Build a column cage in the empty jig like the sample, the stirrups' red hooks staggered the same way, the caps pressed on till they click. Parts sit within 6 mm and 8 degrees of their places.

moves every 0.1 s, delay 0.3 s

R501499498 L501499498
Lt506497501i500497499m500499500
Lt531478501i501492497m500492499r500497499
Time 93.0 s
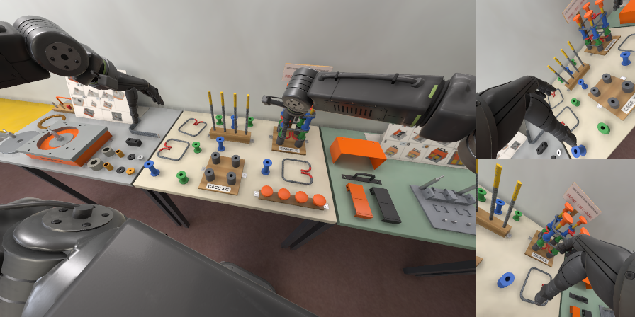C551 R540588359500600500541500591081t513490603i518589604m503590605r489590602l476588586e581529281 L434566350500600500460500408080t513510603i518411604m503410605r489410602l476412586e382519267

Lt549452489i503479488m500478494r499490496l498496498
Lt544430472i504473481m500472489r497477487l494491493
Lt511424460i504477481m500474486r496474483l492488490
Lt490445468i502486486m500481486r497483488l492489489
Lt483470482i501496496m500492493r498491493
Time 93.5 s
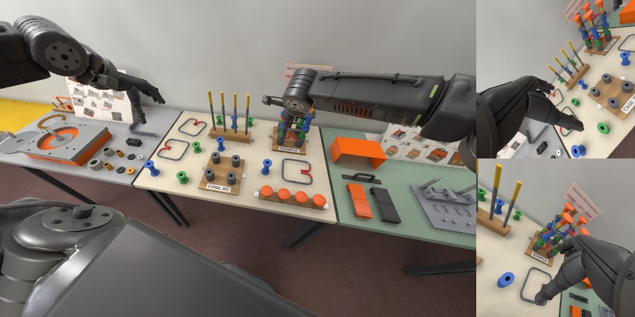C551 R540587359500600500541500591081t513490603i518589604m503590605r489590602l476588586e581529281 L434566350500600500460500408077t541493604i519403601m503402604r489407601l476412585e382519267

Lt493490493i500502501m500498498r499496497
Lt495497499i499516510m501509507r500502501
Lt500501501i498536510m501530512r502519510l501507504
Lt501503503i498543502m501545507r503540511l504523507
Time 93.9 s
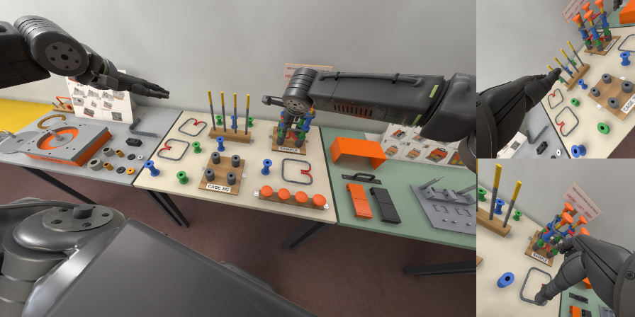C551 R540587359500600500541500591081t513490603i518589604m503590605r489590602l476588586e581529281 L434566350500600500460500408028t554418565i522382584m503374588r486382586l468401577e382519267

Lt504504502i498534494m500541499r503543503l506537503
Lt503503502m500527493r502533496l505532497
Ll502518495
Lr500506497
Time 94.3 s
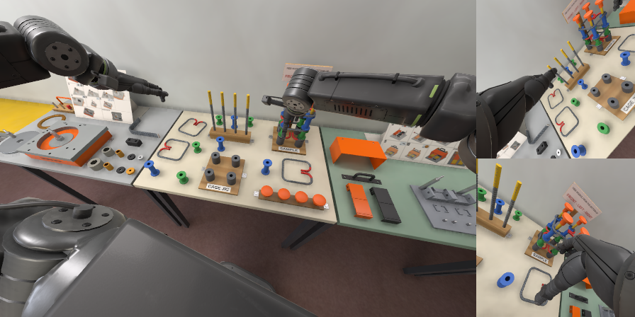C551 R540587359500600500541500591081t513490603i518589604m503590605r489590602l476588586e581529281 L434566350500600500460500408000t551416565i520415595m504402601r487400595l469409581e382519267

Lr500503498l500503498
Rt506503501i500503499m500501500 Ll501502498
Rt531522501i501508497m500508499r500503499
Rt549548489i503521488m500521494r499511496l498504498
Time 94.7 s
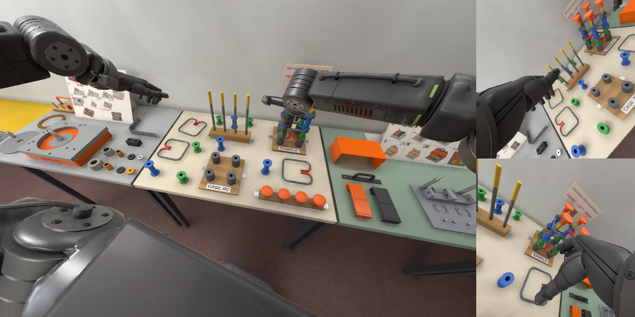C551 R540587359500600500541500591081t513490603i518589604m503590605r489590602l476588586e581529281 L434566350500600500460500408000t554419567i519432588m504429594r489432590l473440578e382519267

Rt544570472i504527481m500528489r497524487l495508494
Rt511576460i504523481m500526486r496526483l492513488
Rt490555468i502514486m500519486l492512488
Rt483530482i501504496m500508493r499507493l495507493
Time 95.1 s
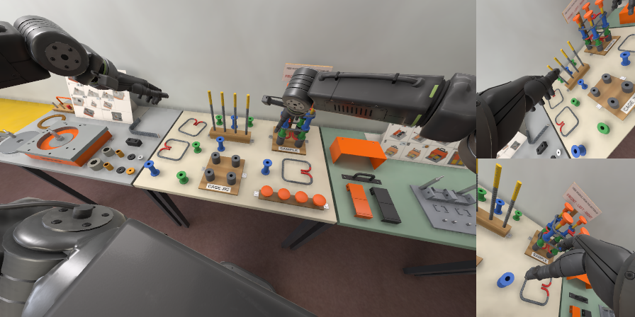C551 R540587359500600500541500591072t552518601i519602598m503603603r489597600l476589585e581529281 L434566350500600500460500408000t554419567i519432588m504429594r489434589l474442577e382519267

Rt493510493i500499501
Rt495503499i499484510m501490507r500496503
Rt500499501i498464510m501470512r501481511l501493504
Rt501497503i498456502m501454507r502462510l503477507
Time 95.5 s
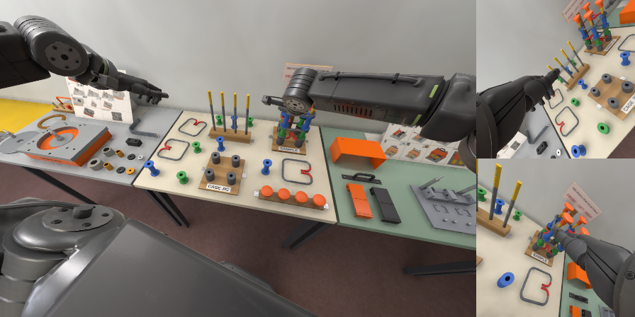C551 R540587359500600500541500591026t553583564i522618584m503626588r486618585l468599576e581529281 L434566350500600500460500408000t554419567i519432588m504429594r489434589l474442577e382519267

Rt503496503i498466494m500459500r503458503l505464502
Rt503497502m500473493r502468495l504469497
hold
Rr500493496
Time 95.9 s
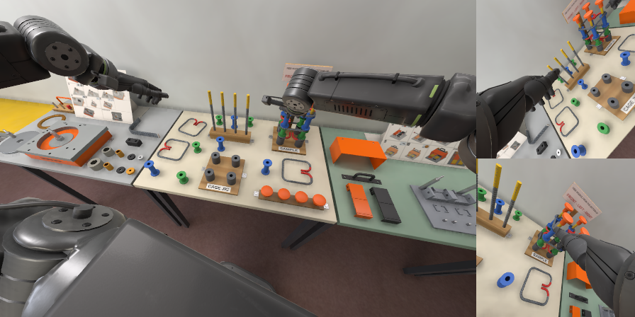C551 R540587359500600500541500591000t552583565i520578593m504588600r487591596l470584583e581529281 L434566350500600500460500408000t554419567i519432588m504429594r489434589l474442577e382519267

Rr500497498l501496497
B503503504
Rl500498498 B511512514
B522524527
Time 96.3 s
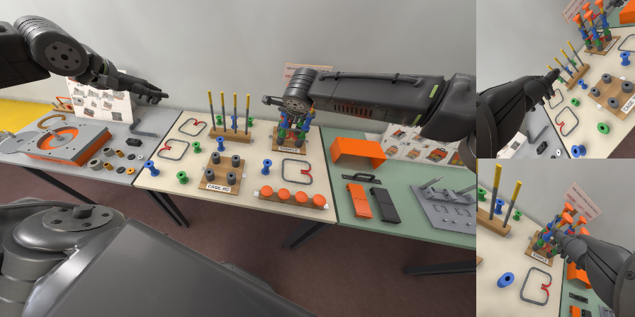C551 R540587359500600500541500591000t554581567i519568589m504571593r489567590l473560579e581529281 L434566350500600500460500408000t554419567i519432588m504429594r489434589l474442577e382519267

L497502504 B531535539
B537542546
B539545548
B536542545
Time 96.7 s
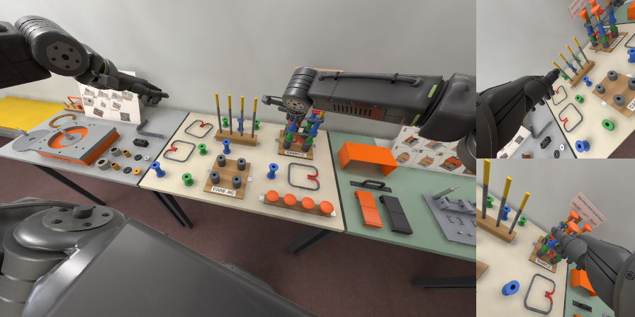C551 R540587360500600500541500591000t554581567i519568589m504570593r489566589l474557576e580529280 L434565351500600500460500408000t554419567i519432588m504429594r489434589l474442577e382519270

B530534538
B520523527
B510511513
hold
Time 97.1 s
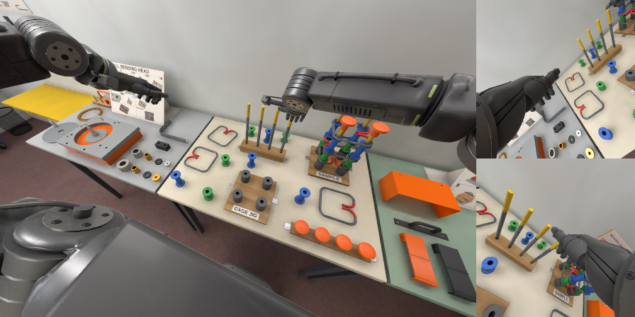C552 R540588358500600499541501591000t554581567i519568589m504570593r489566589l474557576e583529275 L434566350501600499460499408000t554419567i519432588m504429594r489434589l474442577e384519264

hold
R501500499
hold
hold
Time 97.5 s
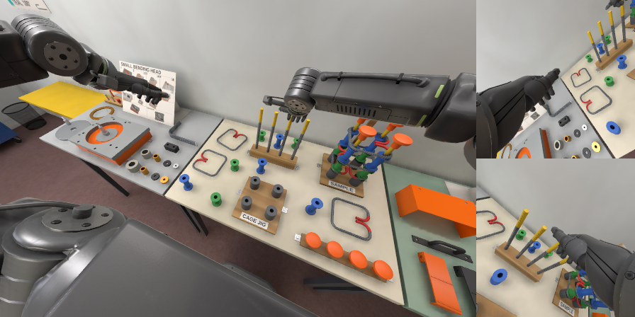C551 R541587358500600500541500591000t554581567i519568589m504570593r489566589l474557576e582528280 L435565349500600500460500409000t554419567i519432588m504429594r489434589l474442577e382519266

hold
hold
hold
hold
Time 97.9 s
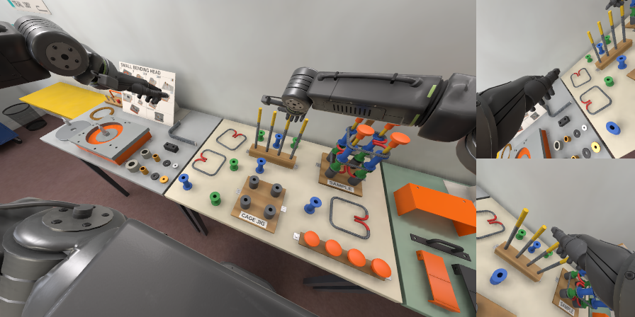C551 R540588359500600499541500591000t554581567i519568589m504570593r489566589l474557576e580529281 L434566350500600499460500408000t554419567i519432588m504429594r489434589l474442577e382519267

hold
hold
R501496502502501504500 L507504503498499496500
R503492504504501509500 L515509506496498491500
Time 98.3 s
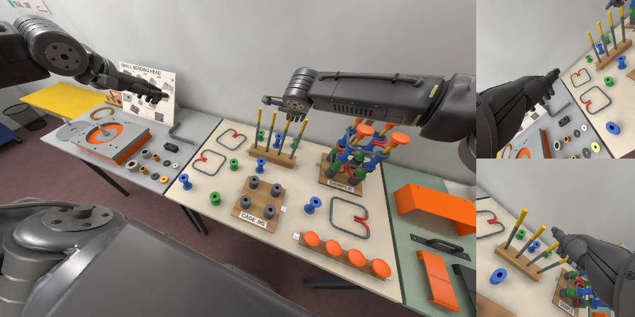C551 R540587359500600500541500591000t554581567i519568589m504570593r489566589l474557576e580529281 L434565350500600500460500408000t554419567i519432588m504429594r489434589l474442577e382519267

R506488508507502514500 L524515511494498485500
R506487510508503518500 L529519515493497481500
R506486512510504521500 L532522518492497479500
R505486511510504522500 L533523520492496478500
